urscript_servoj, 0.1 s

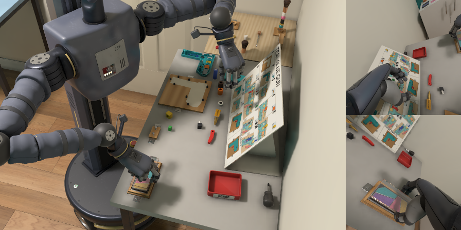R joints 99 57 -121 135 -140 50 -112, 423 -149 47, 0 0 -100, 87 49 0, 54, tips 15 11 124, 24 80 126, 6 80 125, -10 43 56, -22 42 51. L joints 80 76 -60 133 82 -76 34, 430 249 223, 0 0 -100, -92 38 0, 29, tips 15 -25 125, 23 -68 126, 6 -69 126, -10 -40 66, -21 -39 60. Torso joints 611. Base. Camera 1003 -591 1099, -49 49 -72, 71 71 0
servoj([1.7336, 0.9996, -2.1151, 2.3506, -2.4404, 0.8693, -1.9531]) # right
rq_move(111) # right
set_thumb([0.015, 0.011, 0.124]) # right
set_index([0.024, 0.080, 0.126]) # right
set_middle([0.006, 0.080, 0.125]) # right
set_ring([-0.010, 0.043, 0.056]) # right
set_little([-0.022, 0.042, 0.051]) # right
servoj([1.3970, 1.3334, -1.0405, 2.3168, 1.4279, -1.3280, 0.6008]) # left
rq_move(178) # left
set_thumb([0.015, -0.025, 0.125]) # left
set_index([0.023, -0.068, 0.126]) # left
set_middle([0.006, -0.069, 0.126]) # left
set_ring([-0.010, -0.040, 0.066]) # left
set_little([-0.021, -0.039, 0.060]) # left
set_torso([0.611])
set_base([0.000, 0.000, 0.0000])

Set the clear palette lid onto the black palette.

servoj([1.7138, 1.0221, -2.1120, 2.3658, -2.4964, 0.8646, -1.9360]) # right
rq_move(150) # right
set_thumb([0.015, 0.028, 0.122]) # right
set_index([0.023, 0.074, 0.125]) # right
set_middle([0.006, 0.070, 0.123]) # right
servoj([1.3979, 1.3333, -1.0399, 2.3174, 1.4283, -1.3288, 0.6013]) # left
set_thumb([0.015, -0.024, 0.125]) # left
set_middle([0.006, -0.069, 0.125]) # left
set_little([-0.021, -0.039, 0.059]) # left
set_base([0.000, 0.000, 0.0002])
